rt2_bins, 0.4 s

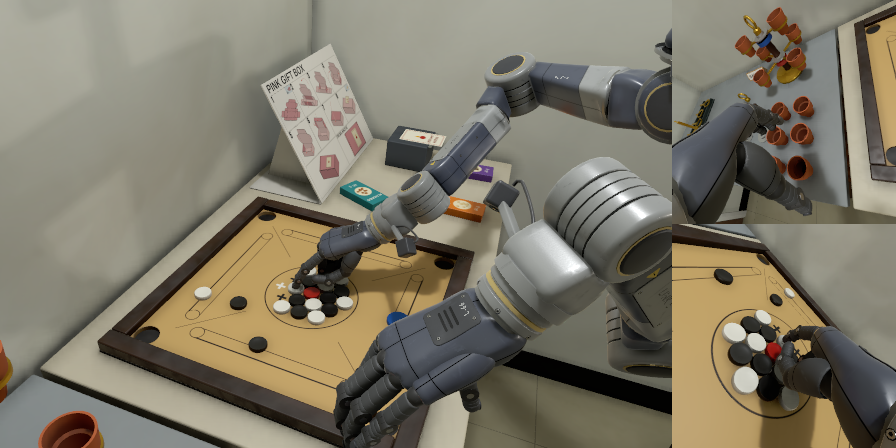R 547 -321 18, 16 -2 -99, 97 -17 16, 0, tips 33 78 95, 29 110 121, 5 41 64, -10 37 59, -22 37 54. L 541 100 227, 0 0 -100, -100 0 0, 96, tips 15 12 123, 21 -106 124, 4 -106 125, -13 -107 122, -28 -104 102. Base. Camera 670 379 614, -15 -83 -54, -99 15 5

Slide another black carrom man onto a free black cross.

0 142 145 139 128 128 128 255 128 128 128 128 128 128 128 128 128 128 128 128 128 128 128 128 128 128 128 128 128 0 128 128 128 128 128 128 128 128 128 128 128 128 128 128 128 128 128 128
